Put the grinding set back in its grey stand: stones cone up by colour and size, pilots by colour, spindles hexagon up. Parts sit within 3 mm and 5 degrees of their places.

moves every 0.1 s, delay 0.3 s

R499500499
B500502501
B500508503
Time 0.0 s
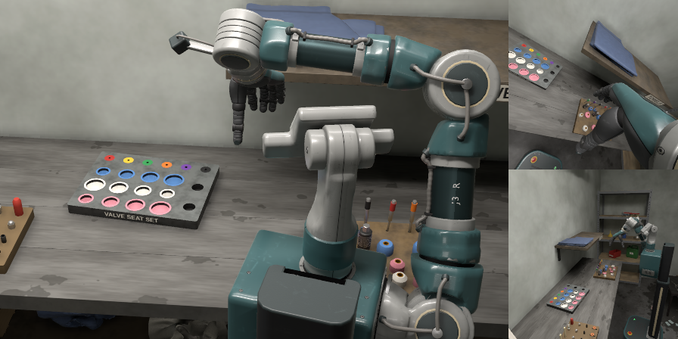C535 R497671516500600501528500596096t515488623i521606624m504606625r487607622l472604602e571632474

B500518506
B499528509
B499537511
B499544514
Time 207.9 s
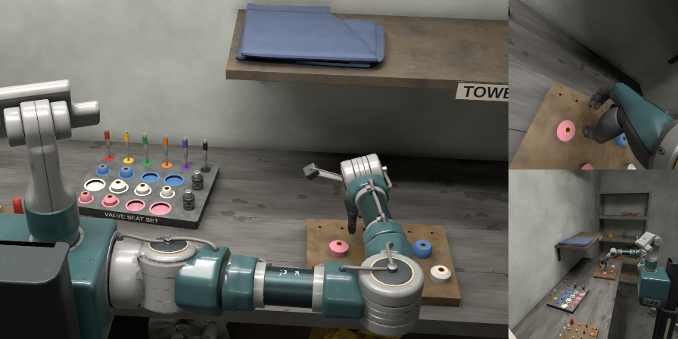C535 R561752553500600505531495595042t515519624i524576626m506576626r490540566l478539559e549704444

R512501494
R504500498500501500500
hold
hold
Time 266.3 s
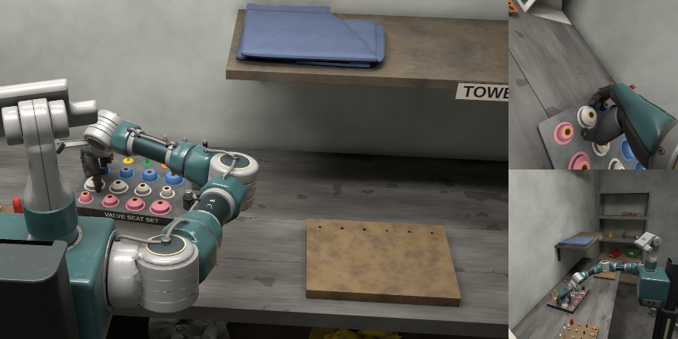C535 R407762606498600504460495592050t515513624i523578626m506578625r490541563l479540557e491719540

R514469464r500499501e526482492
R515471460501500499500
R516474459r500500501
R514476460
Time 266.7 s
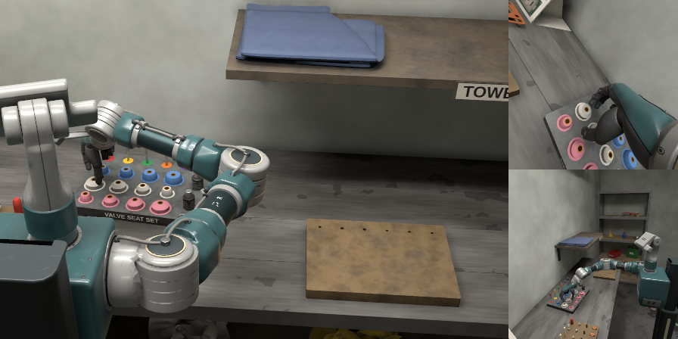C535 R410752599498600504460495592047t515515624i523578626m507578625r490541565l478539559e495716538

R512482468
R507486478
R503494489
R500497496
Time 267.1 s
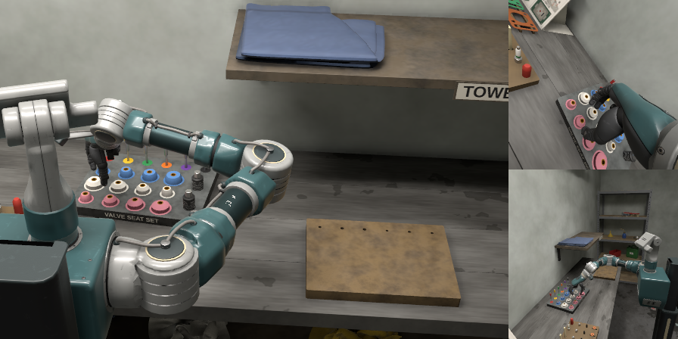C535 R418741581498600506460494592047t515516624i523578626m507578625r490540566l478540559e507709533

hold
R499499499
hold
hold
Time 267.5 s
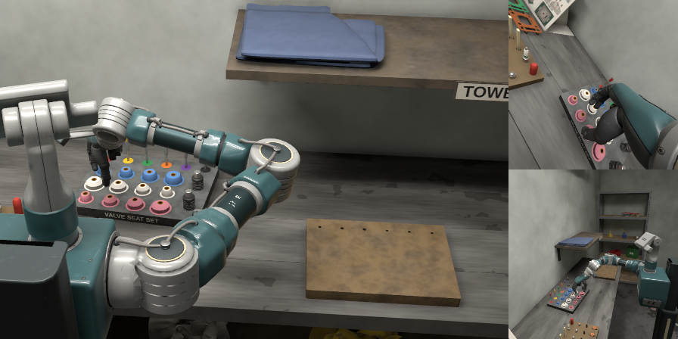C535 R418740578499600505460495592047t515516624i523578626m507578625r490540566l478540559e509708532

hold
hold
hold
hold
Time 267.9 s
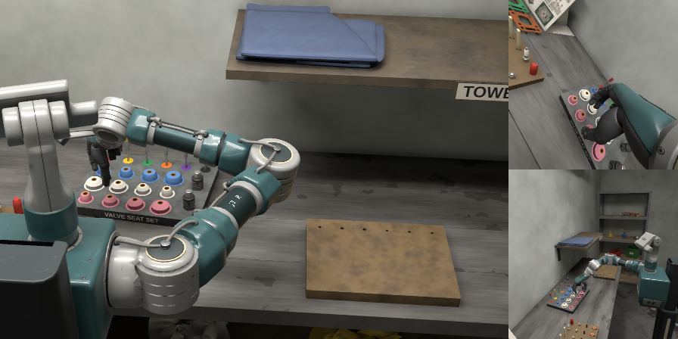C535 R419740578499600505460495592047t515516624i523578626m507578625r490540566l478540559e509708532

hold
hold
hold
hold
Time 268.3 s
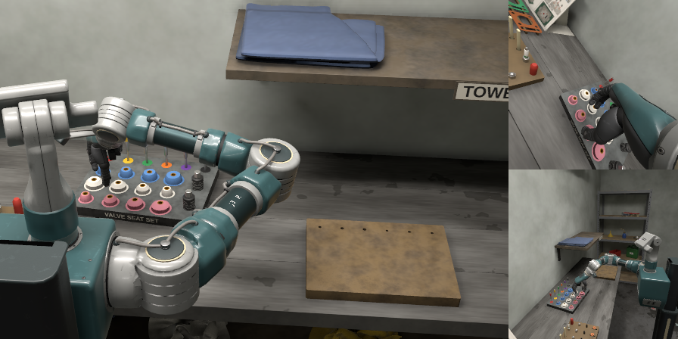C535 R419740578499600505460495592047t515516624i523578626m507578625r490540566l478540559e509708532

done
